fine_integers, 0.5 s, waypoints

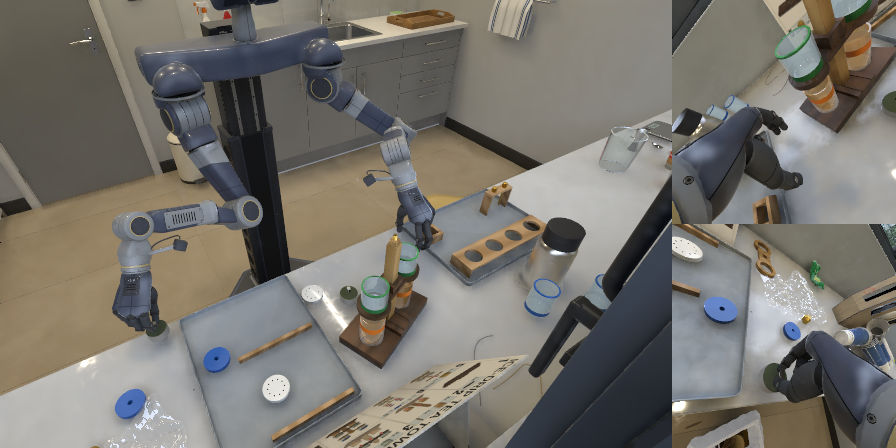R 408 -463 67, 1 -1 -100, 88 -47 1, 1, tips 15 33 124, 17 55 125, 6 44 68, -10 40 60, -21 40 54. L 543 198 121, 0 0 -100, -100 2 0, 72, tips 15 -3 124, 24 -90 126, 7 -90 125, -10 -40 66, -21 -39 60. Base. Camera 1077 -365 800, -65 40 -64, 53 85 -1
40827,-46296,6669,26845,16064,-27,138,1503,3313,12377,1708,5507,12511,636,4396,6824,-953,3971,6026,-2078,3982,5444,54343,19799,12062,22004,-22368,2,7250,1487,-280,12445,2407,-9019,12559,671,-9040,12538,-976,-4000,6569,-2145,-3885,5953,0,0,0

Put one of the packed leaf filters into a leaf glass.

47530,-35754,13748,25682,18013,-75,0,1613,4108,12164,1809,4714,12217,637,4400,6424,-956,3977,5804,-2102,4070,5175,54365,19839,12066,21998,-22368,13,7300,1493,-287,12447,2404,-9034,12558,668,-9054,12539,-977,-3999,6574,-2152,-3895,5959,-33,57,6
